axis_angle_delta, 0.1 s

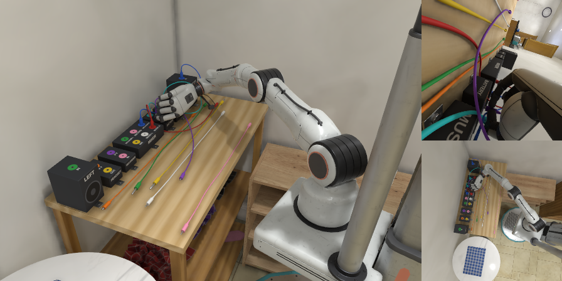R 860 -126 905, 83 42 -36, -45 89 0, 0, tips 23 54 155, 29 79 158, 9 64 88, -14 61 80, -31 60 72. Base. Camera -112 773 1620, 50 -67 -55, -80 -60 1

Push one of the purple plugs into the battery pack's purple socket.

position: 0.0 -0.1 0.0; gripper: 0.0; thumb: 0.4 2.1 -1.2; index: 0.2 -2.2 -1.4; middle: 0.0 0.0 -0.1; ring: 0.0 0.0 0.0; little: 0.0 0.0 -0.1
base: 0.0 0.0 0.0
